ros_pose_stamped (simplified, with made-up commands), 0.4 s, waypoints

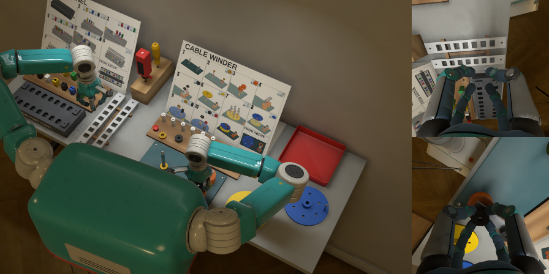R 304 -106 77, -1 0 -100, 97 -24 -1, 23, tips 0 -18 123, 18 0 122, 0 19 122, -19 0 122. L 409 326 185, -1 0 -100, -84 -54 1, 28, tips 0 21 123, 21 0 123, 0 -21 123, -21 0 123. Base. Camera -544 -460 1675, 53 21 -82, 37 -93 1
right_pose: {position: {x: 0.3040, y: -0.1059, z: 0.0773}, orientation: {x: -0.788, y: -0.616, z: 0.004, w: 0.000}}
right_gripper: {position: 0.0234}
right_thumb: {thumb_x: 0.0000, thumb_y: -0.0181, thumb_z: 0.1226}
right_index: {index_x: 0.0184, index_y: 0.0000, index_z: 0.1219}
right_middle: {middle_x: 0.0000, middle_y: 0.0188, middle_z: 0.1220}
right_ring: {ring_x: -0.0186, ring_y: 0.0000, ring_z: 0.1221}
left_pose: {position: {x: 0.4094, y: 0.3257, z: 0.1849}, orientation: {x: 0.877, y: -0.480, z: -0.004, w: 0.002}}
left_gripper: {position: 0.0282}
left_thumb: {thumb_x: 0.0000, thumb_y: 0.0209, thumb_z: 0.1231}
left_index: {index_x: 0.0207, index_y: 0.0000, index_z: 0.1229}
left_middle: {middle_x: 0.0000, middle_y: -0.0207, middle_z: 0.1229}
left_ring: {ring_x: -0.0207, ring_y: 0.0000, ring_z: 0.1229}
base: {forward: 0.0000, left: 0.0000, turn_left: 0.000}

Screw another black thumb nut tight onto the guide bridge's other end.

right_pose: {position: {x: 0.3043, y: -0.1069, z: 0.0772}, orientation: {x: -0.968, y: -0.251, z: 0.003, w: -0.001}}
right_gripper: {position: 0.0250}
right_thumb: {thumb_x: 0.0000, thumb_y: -0.0198, thumb_z: 0.1227}
right_index: {index_x: 0.0201, index_y: 0.0000, index_z: 0.1220}
right_middle: {middle_x: 0.0000, middle_y: 0.0204, middle_z: 0.1220}
right_ring: {ring_x: -0.0203, ring_y: 0.0000, ring_z: 0.1221}
left_pose: {position: {x: 0.4095, y: 0.3256, z: 0.1849}, orientation: {x: 0.877, y: -0.480, z: -0.004, w: 0.002}}
left_gripper: {position: 0.0283}
left_thumb: {thumb_x: 0.0000, thumb_y: 0.0202, thumb_z: 0.1233}
left_index: {index_x: 0.0210, index_y: 0.0000, index_z: 0.1230}
left_middle: {middle_x: 0.0000, middle_y: -0.0210, middle_z: 0.1230}
left_ring: {ring_x: -0.0210, ring_y: 0.0000, ring_z: 0.1230}
